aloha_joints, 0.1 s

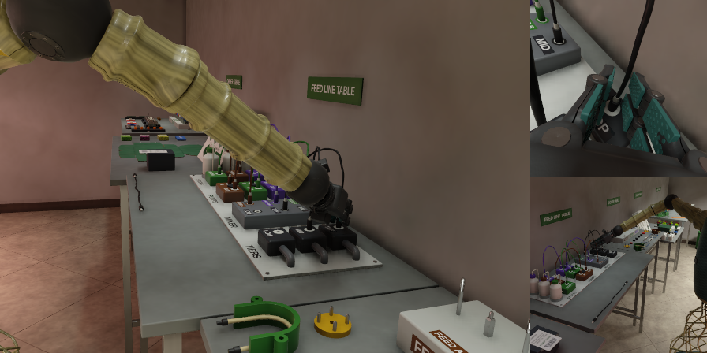R joints 119 63 27 84 31 -18 -111, 895 -564 82, 78 40 -48, 46 -89 -1, 22. Torso joints 624. Camera 215 -1279 378, 54 82 -22, 84 -54 4
[2.081, 1.096, 0.474, 1.461, 0.535, -0.307, -1.929, 0.19, 0.624]

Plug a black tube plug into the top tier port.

[2.080, 1.096, 0.476, 1.462, 0.535, -0.306, -1.930, 0.18, 0.624]
